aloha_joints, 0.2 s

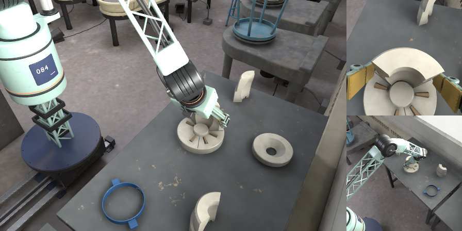R joints 3 59 81 42 53 54, 935 127 80, -3 54 -84, 100 6 0, 134. Torso joints 166. Camera 1249 -548 808, -40 59 -70, 83 56 0
[0.059, 1.024, 1.412, 0.731, 0.926, 0.934, 0.76, 0.166]

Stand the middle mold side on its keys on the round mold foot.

[0.059, 1.025, 1.412, 0.732, 0.927, 0.933, 0.81, 0.166]
